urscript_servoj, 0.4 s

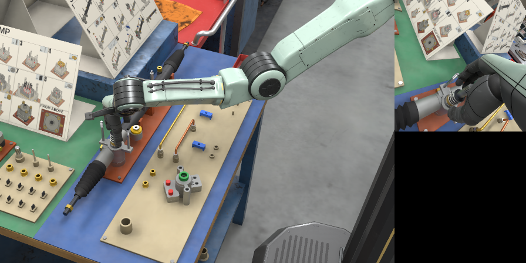R joints -32 48 48 -37 -94 86, 737 259 1027, 1 0 -100, 54 -84 0, 52, tips 20 21 149, 31 92 150, 8 92 149, -13 49 74. Torso joints 786. Camera 276 1249 2034, 16 -72 -68, -96 -26 5
servoj([-0.5516, 0.8371, 0.8431, -0.6507, -1.6349, 1.4923])
rq_move(141)
set_thumb([0.020, 0.021, 0.149])
set_index([0.031, 0.092, 0.150])
set_middle([0.008, 0.092, 0.149])
set_ring([-0.013, 0.049, 0.074])
set_torso([0.786])

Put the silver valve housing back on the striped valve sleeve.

servoj([-0.5533, 0.8621, 1.0374, -0.6710, -1.8042, 1.3558])
rq_move(126)
set_thumb([0.020, 0.017, 0.149])
set_index([0.030, 0.095, 0.150])
set_middle([0.008, 0.095, 0.149])
set_ring([-0.013, 0.048, 0.079])
